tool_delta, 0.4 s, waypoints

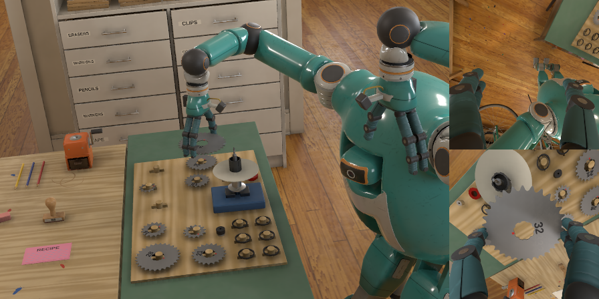R -128 874 1697, -1 100 -1, -46 -2 -89, 121, tips 0 -69 146, 12 69 147, -12 68 148. L 269 622 1127, 0 100 0, -42 0 91, 126, tips 0 75 145, 12 -74 147, -12 -74 147. Base. Camera 1092, -3 47 88, 100 7 0

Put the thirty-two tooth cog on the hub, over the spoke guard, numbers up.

R573461514500502461486t500515503i500489502m500489503 L500500500500500500500 B500500500
